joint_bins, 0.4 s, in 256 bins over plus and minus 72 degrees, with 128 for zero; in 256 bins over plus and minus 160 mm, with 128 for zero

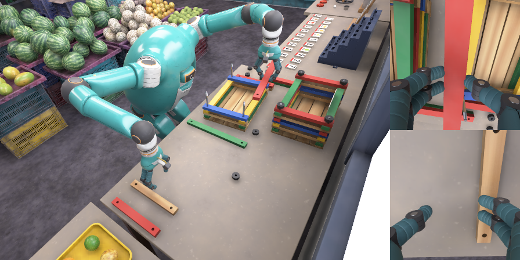R joints 109 132 -94 108 -74 77 -84, 323 -573 857, -1 0 -100, -14 -99 0, 61, tips 0 -40 145, 12 39 146, -12 39 147. L joints 134 35 -74 67 -77 102 -116, 557 -13 995, 1 1 -100, -100 0 -1, 22, tips 0 19 145, 12 -20 146, -12 -20 146. Torso joints 355. Base. Camera 745 -940 1585, -39 61 -69, 89 45 -10

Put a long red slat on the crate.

128 126 121 111 130 127 112 124 128 128 128 128 128 128 128 128 128 127 125 128 128 127 127 124 14 128 128 128 128 128 128 128 128 128 127 128 128 128
